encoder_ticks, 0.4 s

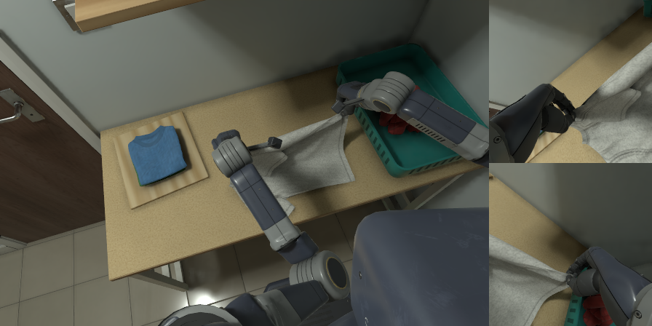R joints 54 64 -83 95 42 -69 39, 561 -235 963, -1 0 -100, 100 0 -1, 0, tips 14 48 121, 17 59 126, 4 56 124, -12 51 122, -28 54 109. L joints -65 46 72 98 -35 -73 -18, 529 94 941, 0 0 -100, -100 0 0, 0, tips 16 -47 121, 18 -62 126, 4 -58 125, -12 -53 121, -28 -55 110. Torso joints 633. Base. Camera 111 115 1687, 46 -4 -88, -26 -96 -9
2668,2771,1109,3127,2521,1260,2490,0,14,48,121,17,59,126,4,56,124,-12,51,122,-28,54,109,1303,2571,2871,3167,1654,1217,1841,0,16,-47,121,18,-62,126,4,-58,125,-12,-53,121,-28,-55,110,633,0,0,2048

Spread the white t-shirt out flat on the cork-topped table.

2620,2746,1104,3022,2499,1328,2467,0,19,71,107,20,37,116,5,48,121,-12,51,122,-28,54,109,1348,2569,2876,3073,1665,1291,1847,0,20,-71,107,20,-40,117,5,-48,120,-12,-53,121,-28,-55,110,633,0,0,2048
